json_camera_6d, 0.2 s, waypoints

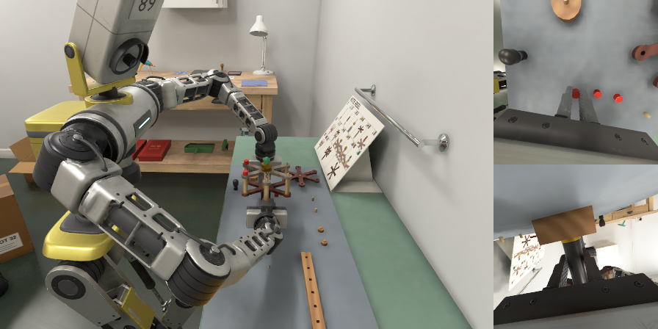R 58 118 985, 3 -31 95, -100 -2 3, 29. L 62 86 1143, 0 90 44, 100 2 -3, 14. Base. Camera 1386, 0 -90 -44
{"right": {"position": [0.058, 0.118, 0.985], "rotation": [-0.006, 0.951, 0.309, -0.999, -0.016, 0.030], "gripper": 0.029}, "left": {"position": [0.062, 0.086, 1.143], "rotation": [0.034, -0.444, 0.895, 0.999, 0.018, -0.029], "gripper": 0.014}, "base": [0.000, 0.000, 0.000]}

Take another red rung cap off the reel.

{"right": {"position": [0.058, 0.118, 0.984], "rotation": [0.000, 0.952, 0.306, -1.000, -0.009, 0.028], "gripper": 0.000}, "left": {"position": [0.062, 0.101, 1.150], "rotation": [0.021, -0.446, 0.895, 1.000, 0.009, -0.020], "gripper": 0.000}, "base": [0.000, 0.000, 0.000]}
